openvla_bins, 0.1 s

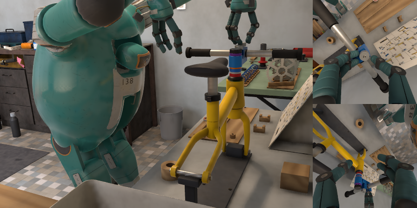R 46 -166 961, 30 87 39, -44 -24 87, 58, tips 0 -38 145, 12 37 147, -12 37 147. L 284 -213 1077, 5 95 29, 89 -17 41, 27, tips 0 22 146, 12 -22 146, -12 -22 147. Base. Camera 522, -6 -95 -30

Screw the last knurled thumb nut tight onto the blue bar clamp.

128 128 128 128 128 128 116 128 128 128 128 128 128 128 128 128 128 128 128 126 87 115 42 128 125 128 128 131 128 128 130 128 128 128 128
